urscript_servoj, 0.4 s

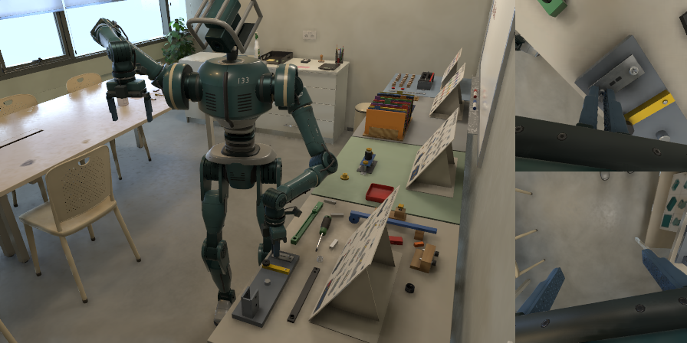R joints -20 138 36 107 -45 84 -142, 389 -253 485, 0 0 -100, 0 100 0, 110. L joints 27 28 -38 87 -143 93 144, 454 218 40, 0 0 -100, 92 40 0, 10. Torso joints 495. Base. Camera 1547 382 925, -87 -17 -46, -18 98 -3
servoj([-0.3426, 2.4077, 0.6370, 1.8626, -0.7895, 1.4700, -2.4743]) # right
rq_move(0) # right
servoj([0.4669, 0.4841, -0.6596, 1.5136, -2.4948, 1.6256, 2.5188]) # left
rq_move(233) # left
set_torso([0.495])
set_base([0.000, 0.000, 0.0000])

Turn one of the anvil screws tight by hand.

servoj([-0.3460, 2.4093, 0.6372, 1.8592, -0.7894, 1.4697, -2.4760]) # right
servoj([0.5593, 0.5602, -0.8279, 1.4998, -2.3751, 1.5484, 1.8510]) # left
rq_move(255) # left
set_base([0.000, 0.000, -0.0001])
